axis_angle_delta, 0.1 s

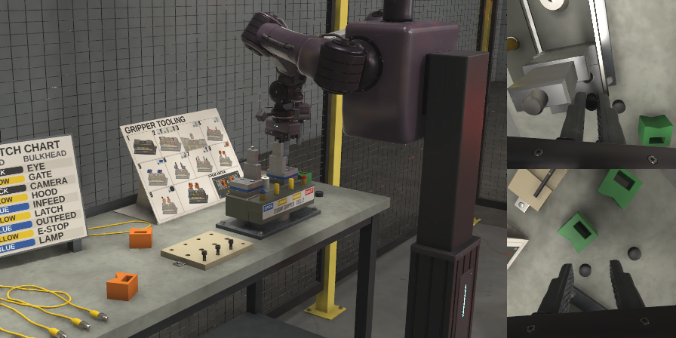R 551 -291 161, 0 0 -100, -70 -71 0, 38. L 467 -123 143, -1 0 -100, 96 -27 -1, 12. Base. Camera -726 1569 657, 59 -77 -25, -79 -61 1

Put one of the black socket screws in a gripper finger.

right position: 0.0 0.0 0.0
left position: 0.0 0.0 -0.5; rotation: 0.14 -0.97 0.20 0.1; gripper: 0.0
base: 0.0 0.0 0.0
